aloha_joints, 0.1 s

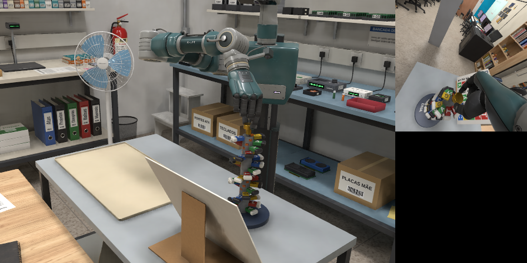R joints 106 35 -91 100 82 -66 38, 573 4 1134, 0 0 -100, 85 52 0, 14, tips 14 27 124, 15 67 125, 7 44 69, -10 42 62, -22 41 56. Torso joints 709. Base. Camera 1581 106 1457, -92 -22 -33, -24 97 2
[1.853, 0.604, -1.580, 1.742, 1.437, -1.150, 0.661, 0.14, 0.014, 0.027, 0.124, 0.015, 0.067, 0.125, 0.007, 0.044, 0.069, -0.010, 0.042, 0.062, -0.022, 0.041, 0.056, 0.709, 0.000, 0.000, 0.000]

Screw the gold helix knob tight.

[1.854, 0.604, -1.581, 1.742, 1.437, -1.150, 0.662, 0.20, 0.013, 0.024, 0.124, 0.016, 0.071, 0.125, 0.007, 0.044, 0.068, -0.010, 0.042, 0.061, -0.021, 0.041, 0.055, 0.709, 0.000, 0.000, 0.000]
